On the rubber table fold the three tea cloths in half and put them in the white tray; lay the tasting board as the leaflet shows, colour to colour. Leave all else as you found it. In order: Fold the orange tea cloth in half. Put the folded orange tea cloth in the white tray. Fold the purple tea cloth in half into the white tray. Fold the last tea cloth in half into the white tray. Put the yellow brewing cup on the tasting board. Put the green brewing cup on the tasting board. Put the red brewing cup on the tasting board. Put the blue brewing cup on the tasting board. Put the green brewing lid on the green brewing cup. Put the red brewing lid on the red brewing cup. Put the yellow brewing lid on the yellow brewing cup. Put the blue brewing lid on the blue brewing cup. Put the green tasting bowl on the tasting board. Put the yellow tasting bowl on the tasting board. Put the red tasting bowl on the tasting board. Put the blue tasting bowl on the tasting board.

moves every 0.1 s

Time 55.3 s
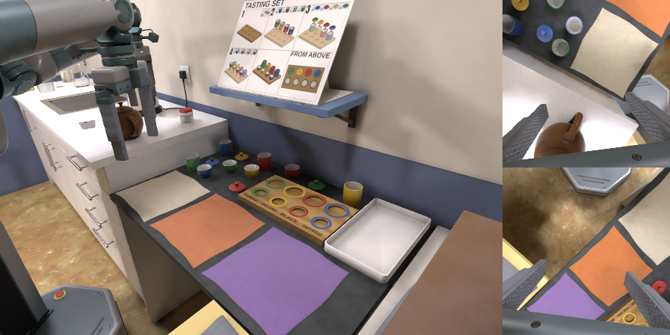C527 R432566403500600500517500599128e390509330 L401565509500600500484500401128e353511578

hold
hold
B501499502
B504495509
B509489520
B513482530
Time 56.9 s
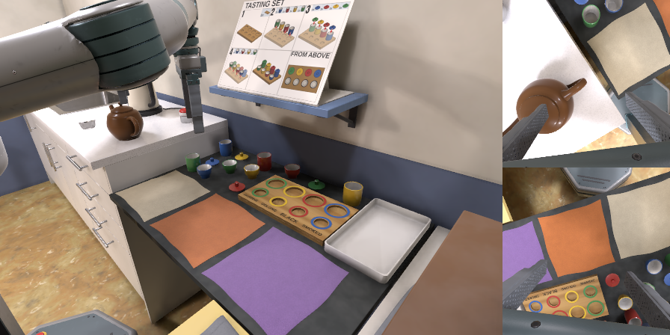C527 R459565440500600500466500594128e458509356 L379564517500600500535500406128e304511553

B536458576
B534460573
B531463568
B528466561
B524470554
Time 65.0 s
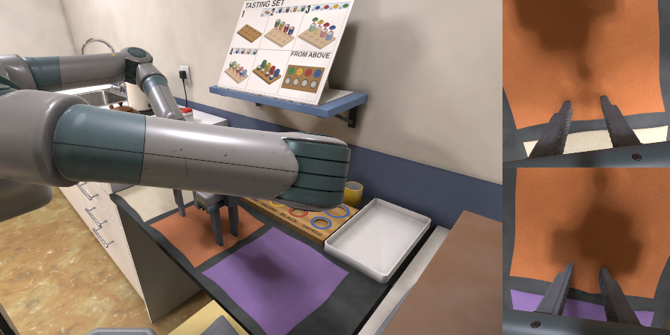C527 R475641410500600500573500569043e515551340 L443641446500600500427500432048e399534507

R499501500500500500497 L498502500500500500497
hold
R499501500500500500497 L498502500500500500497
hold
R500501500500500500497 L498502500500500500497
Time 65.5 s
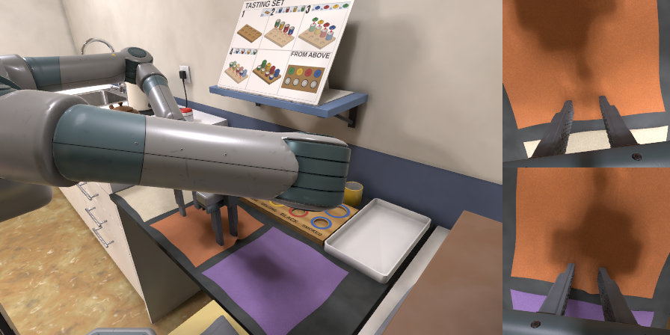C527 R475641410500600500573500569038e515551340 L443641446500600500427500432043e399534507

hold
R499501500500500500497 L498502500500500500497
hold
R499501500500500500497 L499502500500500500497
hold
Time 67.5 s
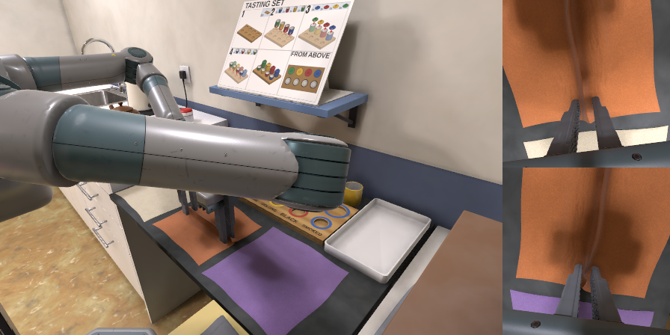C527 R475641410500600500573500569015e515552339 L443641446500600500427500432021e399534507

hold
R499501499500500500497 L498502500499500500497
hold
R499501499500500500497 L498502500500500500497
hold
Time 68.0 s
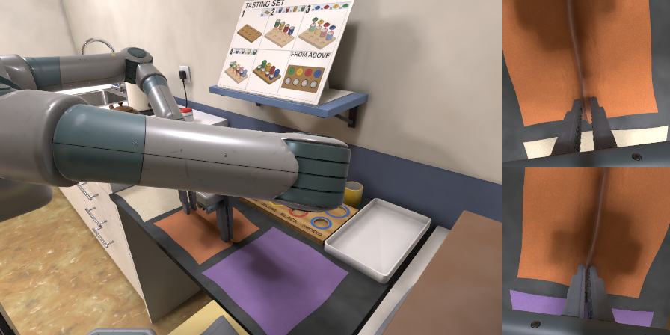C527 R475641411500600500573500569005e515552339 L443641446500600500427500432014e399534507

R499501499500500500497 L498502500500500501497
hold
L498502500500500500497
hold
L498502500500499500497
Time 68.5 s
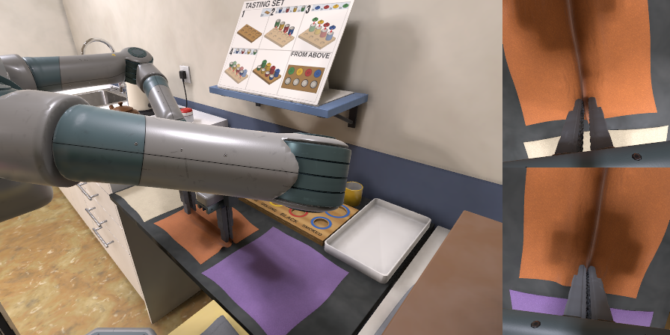C527 R475641411500600500573500569002e515552339 L443641446500600500427500432009e399534507

R499501499499501500508
L498502500499500500497
hold
hold
L498502500500500501508
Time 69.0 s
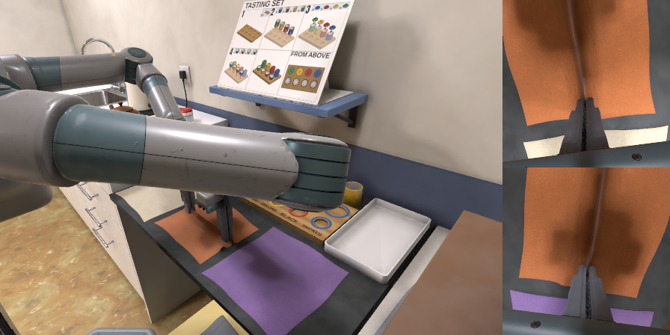C527 R475641411500600500573500568003e515552339 L443641446500600500427500432003e399534507

R499501499500500500500
hold
hold
hold
hold
R500496500500500499500 L499496500500500499500
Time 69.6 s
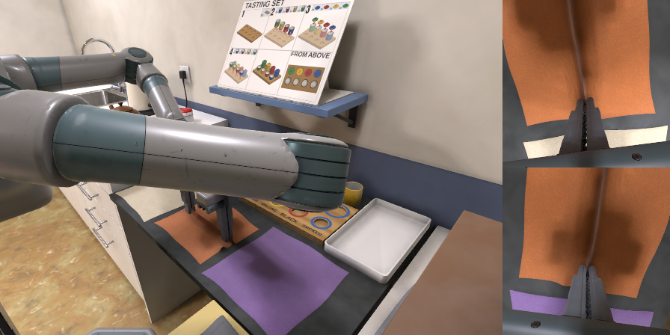C527 R475641411500600500573500569003e515552339 L443641446500600500427500432003e399534507

R501490500 L500490501
R503480502501500498500e502487501 L502480503501500498500
R504471504502500498500e503482499 L503472505502500498500
R505467506502500497500e503480501 L505468507503500498500
R507467508502500497500e503480501 L507468509503500498500
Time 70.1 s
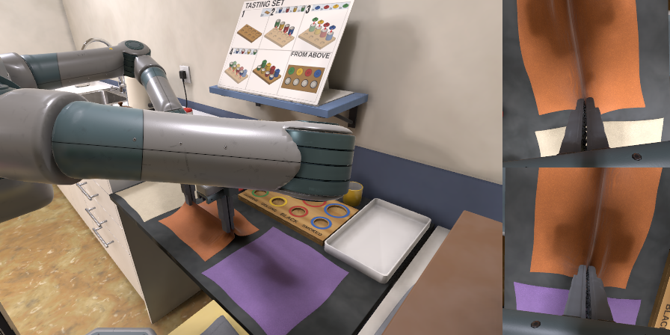C527 R477632412503600502573497569003e516547339 L445633448502600502427503432003e398529508

R509470509502500497500 L509470510502500498500
R510473510502500497500 L510472511502500497500
R511475511502500497500 L511475512503500497500
R512477513502500497500 L512477513503500497500
R514478514502500497500 L514479514503500497500
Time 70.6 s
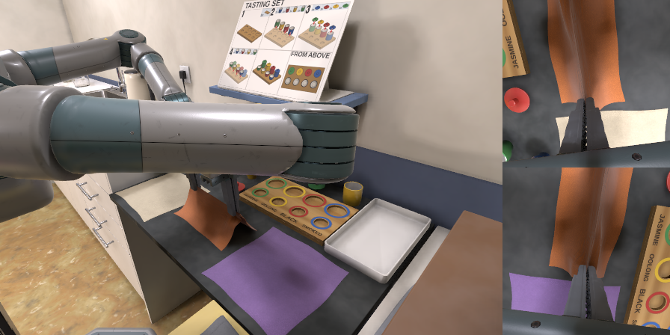C527 R482622416506600505572492568003e517540339 L449622452506600506427508432003e397521509

R516480516502500497500 L516480516503500497500
R519481518503500497500 L518481518503500497500
R521483520503500497500 L520483520503500497500e498487499
R522484521503500497500 L521485522
R523485523503500497500 L523486523503500497500
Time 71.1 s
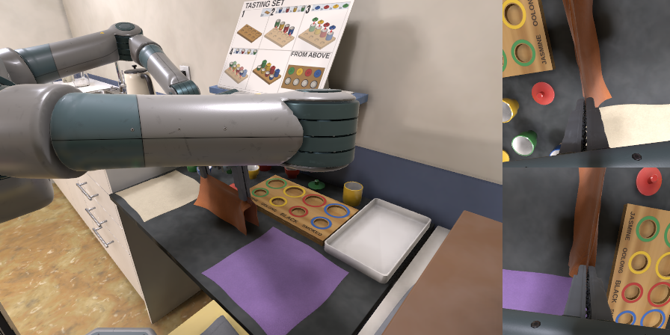C527 R490615424510599509572487568003e517537341 L458615460509599509428513432003e395515509

R522488522502500497500 L522488522
R520491520502500497500e500492511 L520491520502500497500
R516493515e500494508 L516493516502500498500
R512495511 L511495512
R507497507
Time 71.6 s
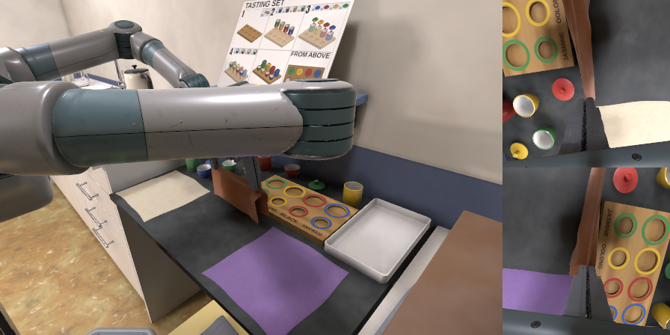C527 R497612431512599511572484568003e517534344 L465612467512599511428516433003e395514509

R503498503501500499500
L500499501
R499499500
hold
hold
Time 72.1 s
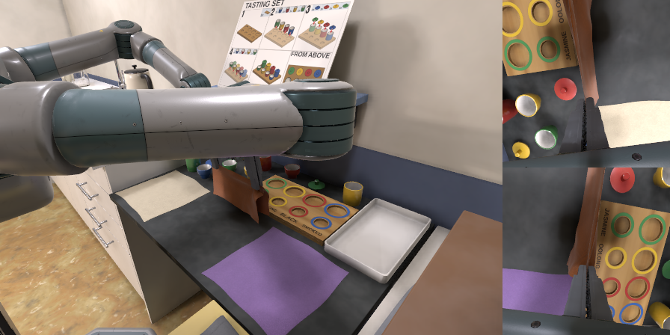C527 R498612432513598512572483568003e517534344 L466612467512599512428517433003e395514508

hold
hold
hold
hold
hold
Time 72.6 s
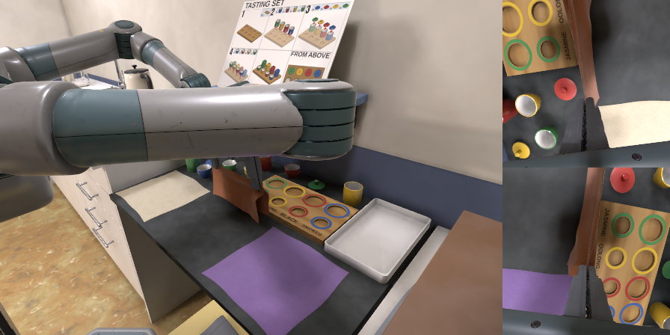C527 R498612432513598512572483568003e517534344 L466612467512599512428517433003e395514508

hold
hold
hold
hold
hold
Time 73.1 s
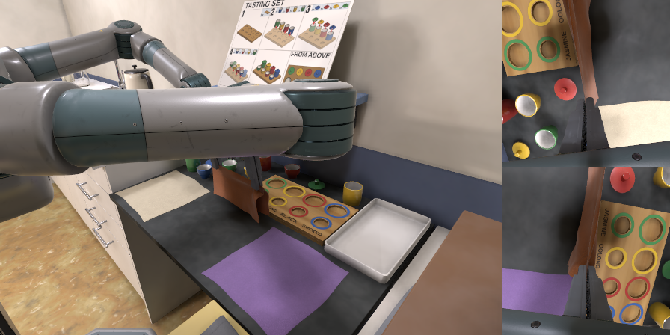C527 R498612432513598512572483568003e517534344 L466612467512599512428517433003e395514508

hold
hold
R497500498 L497501499501499499500
R495502496500500499500 L495503497
R492506493501500498500 L491506494501500498500
R489509491 L489509491501500498500
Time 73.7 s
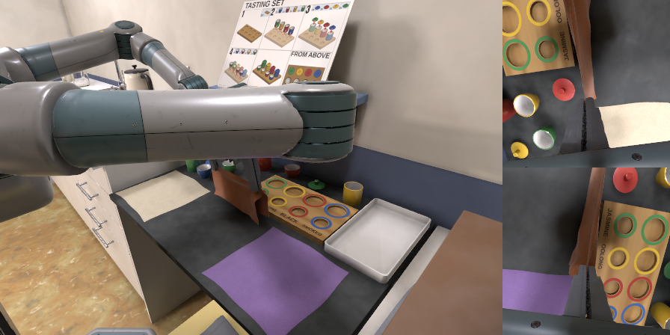C527 R497614430514598513571482568003e517535344 L464614466513598513429518433003e395514508

R487510489502500498500 L486510489502500498500
R485510487502500498500 L485510488502500498500
R484509486502501497500 L484509486503500498500
R484508486502501497500 L483509486503500497500
R483508486503500497500 L483509486503500497500
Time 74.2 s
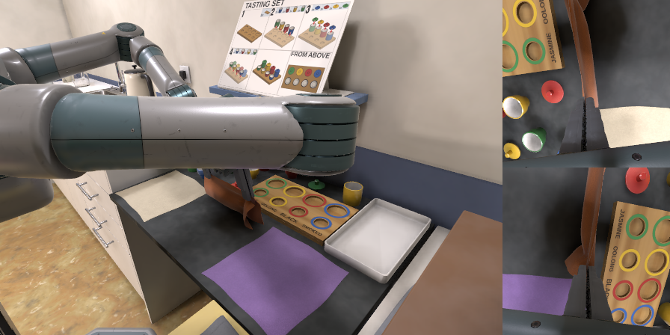C527 R491618425517597515571477566003e517538340 L459618461517597516429523433003e397516508

R483509486503500497500 L483509486503500497500
R484510486503500497500 L484510487502500497500e506504495
R485511487502500497500 L484511487502500498500e506506496
R486513487502500497500 L485513488502500498500e507509495
R486515488502500497500 L485514488502500498500
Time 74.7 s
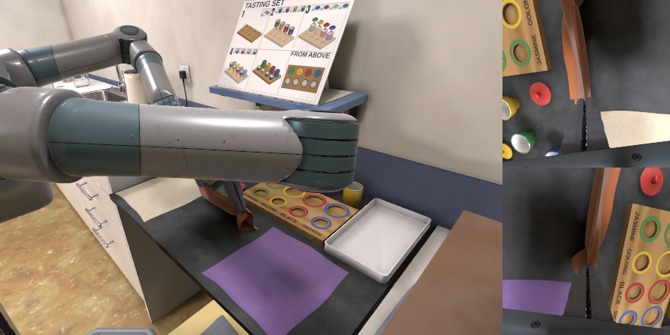C527 R485623420521596519570472566003e517542337 L453623455520596519430528434003e399518506

R486516488502500497500 L486516488502500498500
R486516488502500498500e498511498 L487516489502500497500
R487516489502500498500e498512498 L487516489502500498500
R487516490502500498500 L487517490502500498500
R488517490 L487518490502500498500
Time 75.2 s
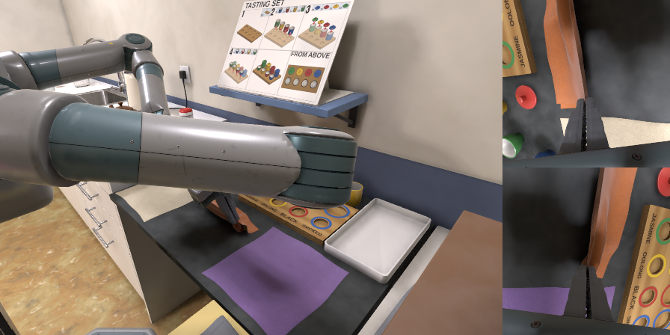C527 R481629416523595522569468565003e516548336 L449629451523595521431531435003e402524504

R488517490501500498500 L488517490502500498500
R489517490502500498500 L488516490502500498500
R489515491502500497500 L489515491502500498500
R490513492 L490513492502500498500
R492510493502500498500 L492511493502500498500
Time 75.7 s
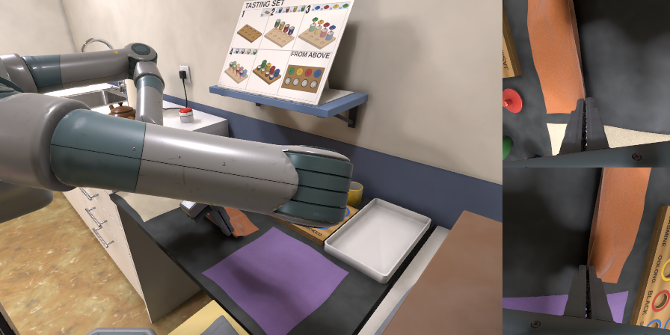C527 R477636412526593524568464564003e515555335 L444636447526594524432535436003e405531502

R494508495 L493508496
R495505496501500499500 L495505497501500499500
L496503498
R498501499500500499500
hold
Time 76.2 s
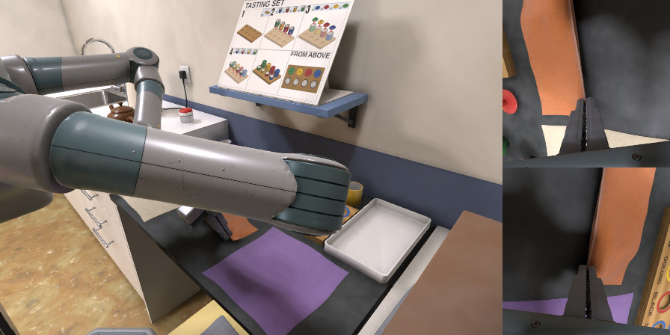C527 R475638410527593525568463564003e514557334 L443638446527593525432537436003e406534500

hold
hold
R496497497499500501500 L495497497499500501500
R492495493497500503500 L492495494498500503500
R488493489495500504500 L488494490496500504500
R485493486494500506500 L485493487495500506500
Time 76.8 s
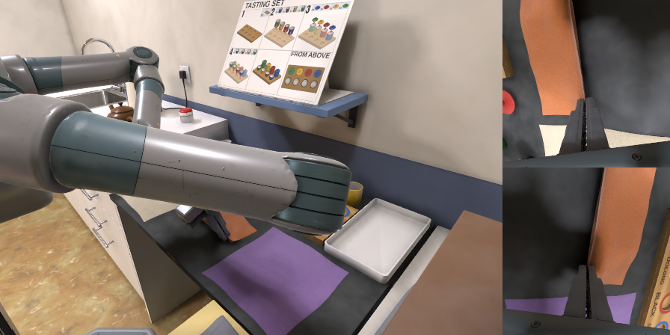C527 R474637409525594523568466565003e514557334 L441637444525594523431534436003e406533501

R483494485493500507500e502490502 L483494485494500507500e497494503
R482495484493501507500e502491502 L482495485493500507500e497494503
R482497484493501507500 L481497485493500508500
R482498485493500507500 L481499485493500508500
R482500485493500507500 L482500485493500508500
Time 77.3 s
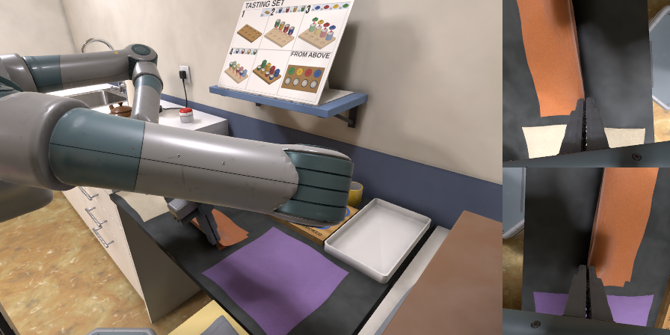C527 R467636403516598514571479567003e515554334 L435636438515598515429521433003e405532501

R483502485493500507500 L482502485493500507500
R483504485493500507500 L483504485493500507500
R484505486493500507500 L484505486494500507500
R487504489494500506500 L487505489495500506500
R490503491496500504500 L490504492496500504500
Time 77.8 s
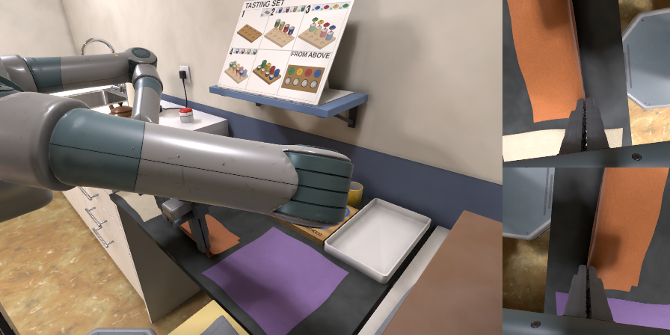C527 R461638397506600505573492568003e515554334 L429637433506600506427508432003e404535502

R494502495 L493502495
R496501497499500501500
hold
hold
hold
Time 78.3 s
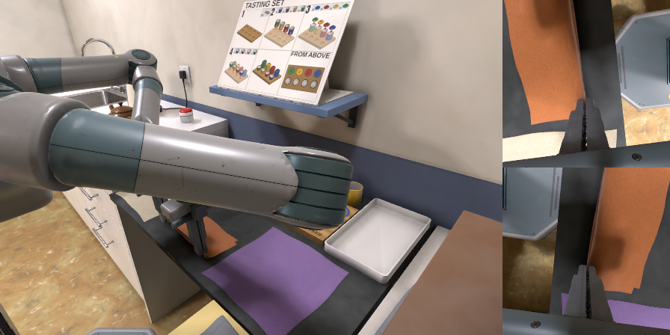C527 R460638396504600503573495568003e515555334 L427638431504600504427505432003e404536503

R499499500500500500527 L499499500500500500527
hold
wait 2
L498499500
R498499499499500500500 L497499499499500501500
R496499497498500501500 L496499497
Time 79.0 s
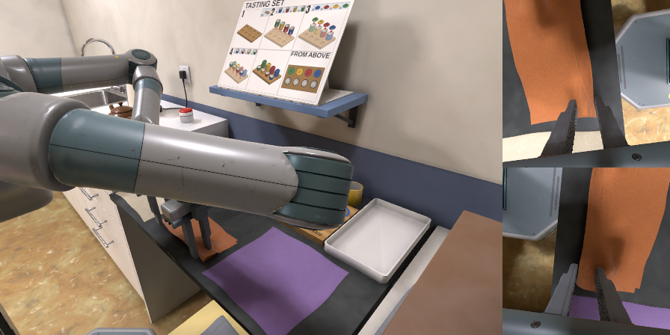C527 R460638396504600503573495568030e515555334 L427638431503600503427505432030e404536503

R494498496497500502500 L494499496497500502500
R493497495497500503500 L493498495497500503500
R493496495497500504500 L493496494496500504500
R493494495497500504500e501493501 L493494494497500504500
R493491495497500504500e502490501 L493491495497500504500
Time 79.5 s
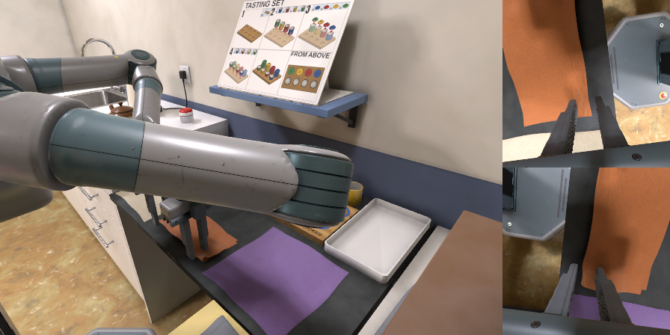C527 R458637394500600499573501569030e515554334 L425637429499600499427499432030e403536504

R493488495497500503500 L493488495497500503500
R493485495497500503500 L494486496497500503500
R494484496497500503500 L494484496497500503500
R495485496497500503500 L495485496497500503500
R496488497 L496488497
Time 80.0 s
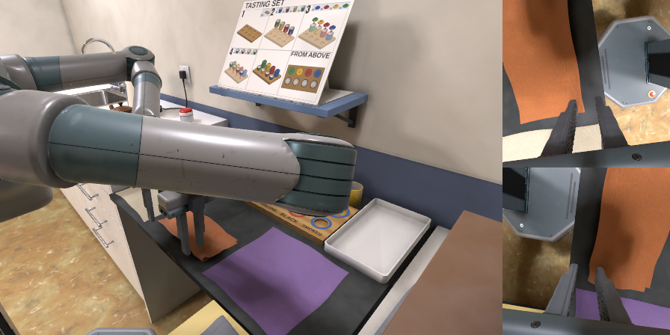C527 R456632392495600495573507568030e516550335 L423632427495600495427493432030e402533505

R497492498 L497492498
hold
hold
hold
hold
R498497504500503500506 L497497503500500500520
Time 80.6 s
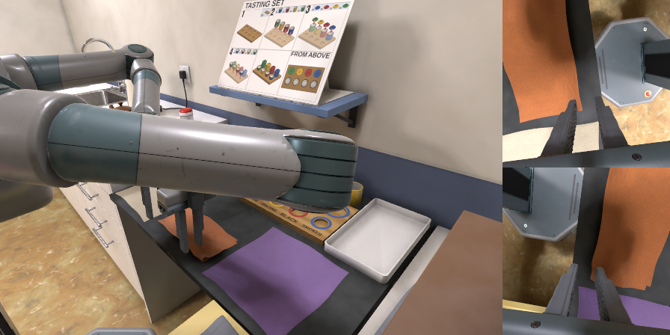C527 R455630391494600494573508568030e516549335 L423630427494600494427491432030e401532505

R497496508500506499500 L496495507
R496493515500511499500 L494491514501500499500
R494491520501515498500 L492488519501500498500
R493490525501519498500 L490486524502500498500e480482517
R492489528501522497500 L489484527502500498500e476481519
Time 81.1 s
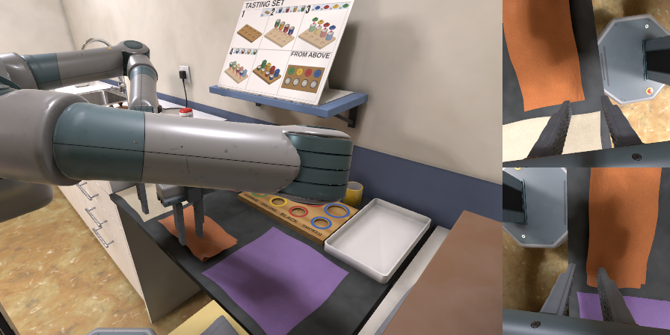C527 R454628397495600496582507556036e516549341 L421627432495600495427493432050e397528509

R491490529501523497500 L489485528502500498500e475482518
R491491529501523497500 L489485529502500498500e472483520
R490492529502523497500 L489487529502500498500e473485517
R490493528502523497500 L488489530502500498500
R490495527502524497500 L488491530502500498500
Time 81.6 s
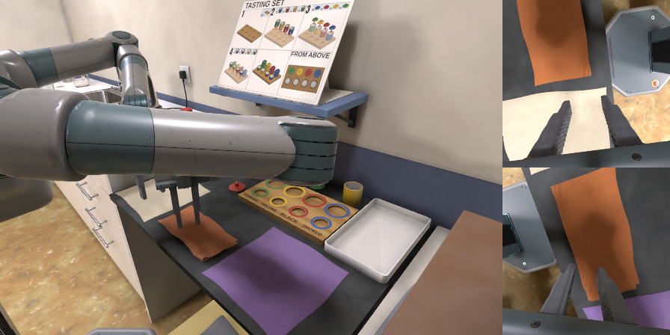C527 R451625409498600498596502527036e515550354 L417621444498600498427497432050e386521517

R489496526501524497500 L488494531502500498500
R488498526501524498500e493504532 L489496531
R488499525501523499500 L489498531
R488500525501523499500 L489499531
R487501524500524500500 L488499531
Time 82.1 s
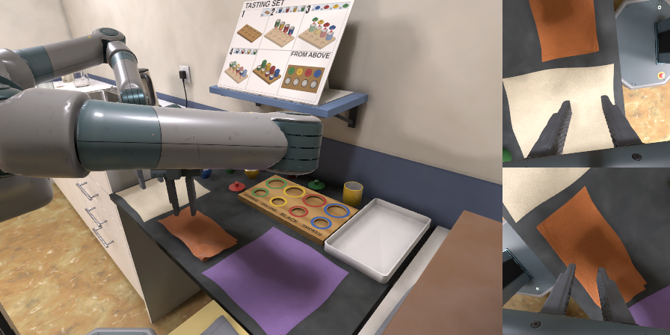C527 R446624419500600500600500494036e512552367 L412620457500600499427499432050e372519524

R487502524500524500500 L488499531
R487503524500524500500 L489499531
R487504523501524500500 L489499531
R486504522501524500500 L489499532e466496510
R486505522501524500500 L489499532e466496509
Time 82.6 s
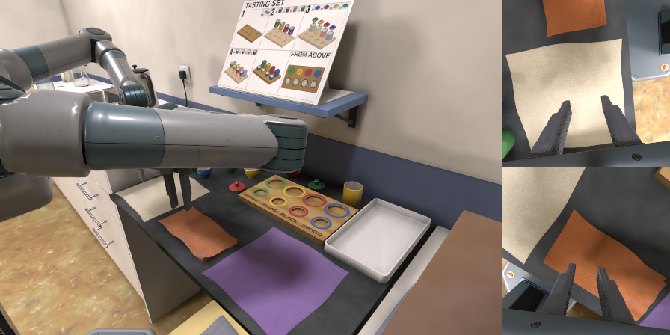C527 R442625428500600499593500464036e507556377 L408620468500600499427499432050e358518529

R486506521500523499500 L490499532e467496508
R486507520500522499500 L490499530
R487508518500520500500 L491499528
R489507515501518500500 L492500524
R491506512501515500500 L494499520
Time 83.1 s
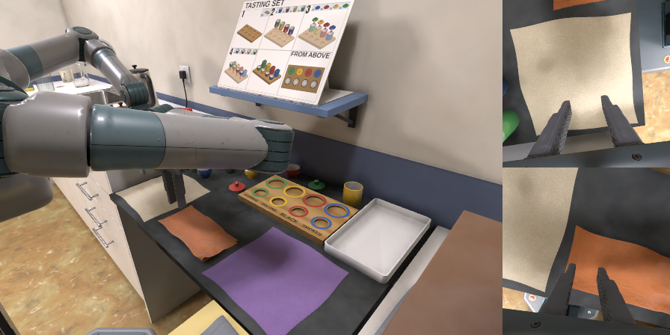C527 R436628437500600499576499435036e502561386 L404620482500600499427499432050e345517532

R493505508501511500500e494505508 L495499515
R495503506500508500500 L496499511
R497502503
hold
hold
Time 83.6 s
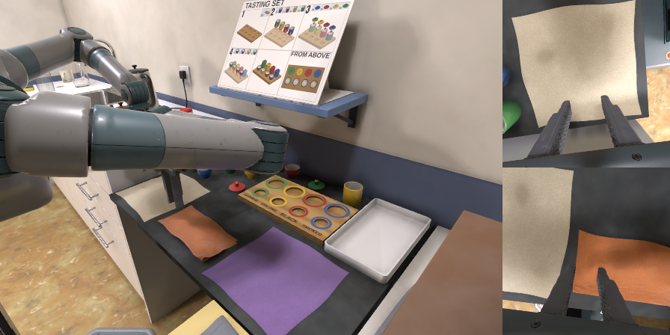C527 R434630440500600499568499427036e500563388 L402620487500600499427499432050e340517532

hold
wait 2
R500499498 L501499498
R500499497 L501499497
hold
hold
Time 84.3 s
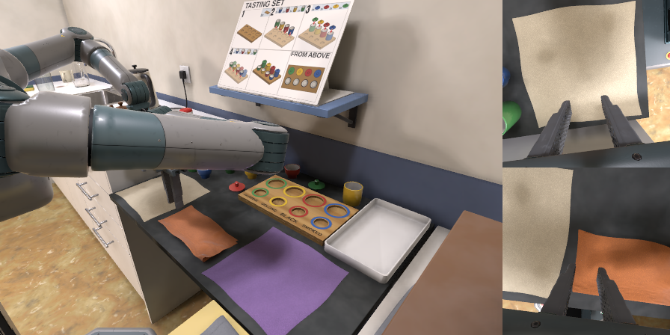C527 R434630440500600499569499427036e500563388 L403620486500600499427499432050e341517532

hold
hold
R500506499
R501514498500500499500
R501520498
R501523498499500499500
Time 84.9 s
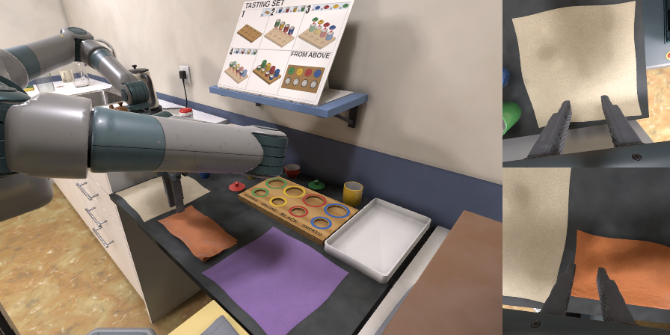C527 R434634440501600499568499427036e500565388 L403620486500600499427499432050e341517532

R500522498499500499500
R500519498
R500513498500500499500
R500509498500500499500
hold
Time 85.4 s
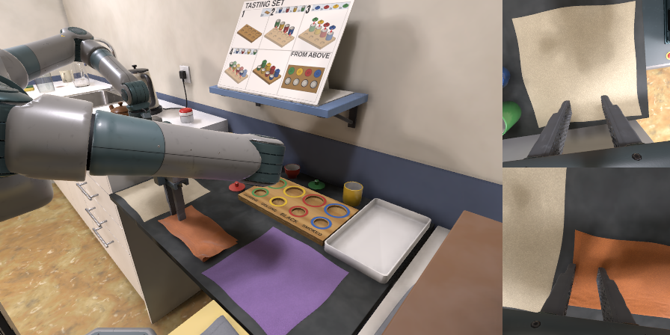C527 R434641439502600498568497427035e498569387 L403620486500600499427499432050e341517532

hold
hold
R500501499500500500497
hold
R501501498499500500497
R501501498
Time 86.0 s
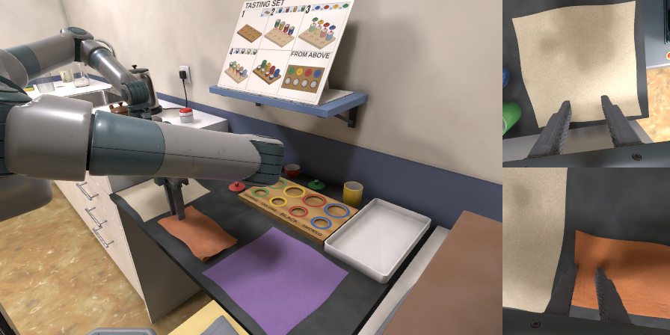C527 R434641439502600498569497427030e498569387 L403620486500600499427499432050e341517532

R501501498500500499497
R501501498500500499500
R501501498500500499497
hold
R501501498499500500497
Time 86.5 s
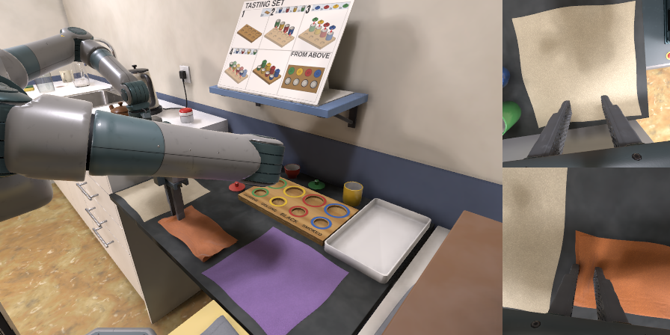C527 R434641440502600498569497427025e498569387 L403620486500600499427499432050e341517532

hold
R501501498500500500497
hold
R500501498500500499497
hold
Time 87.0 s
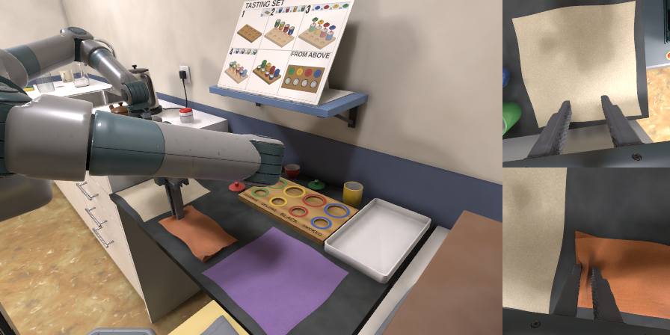C527 R434641439502600498569497427017e498569387 L403620486500600499427499432050e341517532

R500501498500500500497
hold
R501501498500500500497
hold
R500501498499500500497
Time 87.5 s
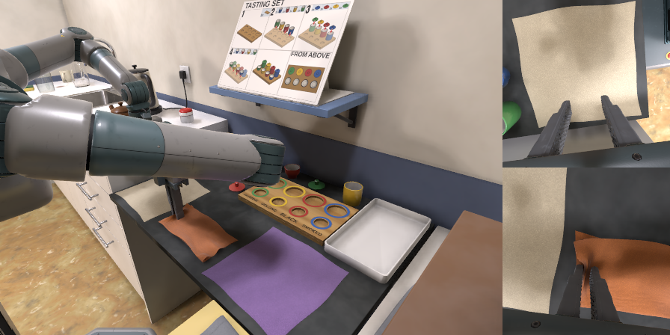C527 R434641439502600498569497427012e498569387 L403620486500600499427499432050e341517532

hold
R500501498500500500497
hold
R500501499500500500497
hold
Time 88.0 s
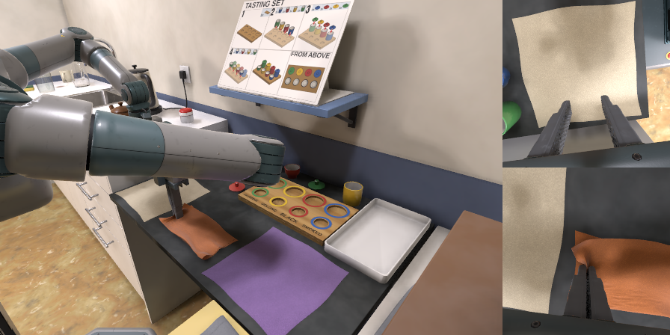C527 R434641439502600498569497427002e498569387 L403620486500600499427499432050e341517532

hold
R500501498500500500508
hold
R501501498
hold
R501501497
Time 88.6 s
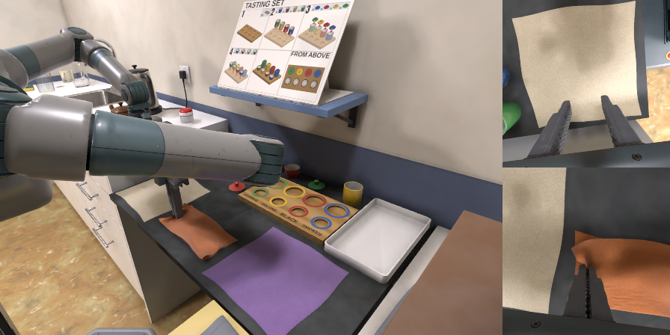C527 R435641439502600498569497427003e498569387 L403620486500600499427499432050e341517532

hold
hold
R502501497
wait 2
R502501497
hold
R502501496
